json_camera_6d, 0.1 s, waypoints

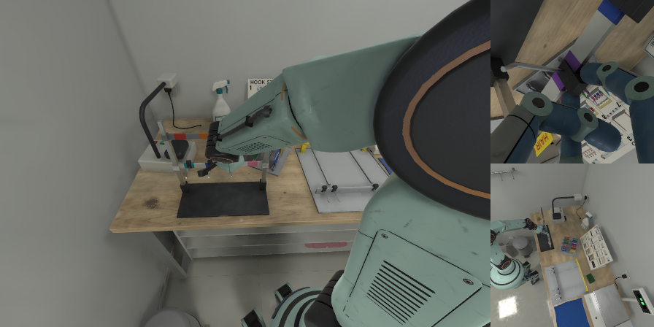R -50 -6 633, -2 15 99, -8 -99 15, 27, tips 0 29 102, 16 8 148, -16 7 148. Base. Camera 626, 0 -71 -71
{"arm": {"position": [-0.050, -0.006, 0.633], "rotation": [-0.997, 0.077, -0.030, -0.081, -0.986, 0.148], "gripper": 0.027, "thumb": [0.000, 0.029, 0.102], "index": [0.016, 0.008, 0.148], "middle": [-0.016, 0.007, 0.148]}, "base": [0.000, 0.000, 0.000]}

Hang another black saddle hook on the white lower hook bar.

{"arm": {"position": [-0.050, -0.007, 0.632], "rotation": [-0.997, 0.072, -0.029, -0.076, -0.986, 0.148], "gripper": 0.032, "thumb": [0.000, 0.029, 0.102], "index": [0.019, 0.010, 0.148], "middle": [-0.019, 0.009, 0.148]}, "base": [0.000, 0.000, 0.000]}
